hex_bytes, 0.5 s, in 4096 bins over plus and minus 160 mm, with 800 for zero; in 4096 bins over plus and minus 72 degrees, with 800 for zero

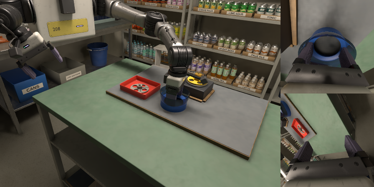R -318 265 611, 43 90 10, -82 44 -37, 94. L 149 410 663, 0 100 0, -45 0 -89, 77. Base. Camera 468, 1 51 86, 100 -2 0

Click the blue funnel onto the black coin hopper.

8008008008008008000007FF8006C68007FD7D3257800800800
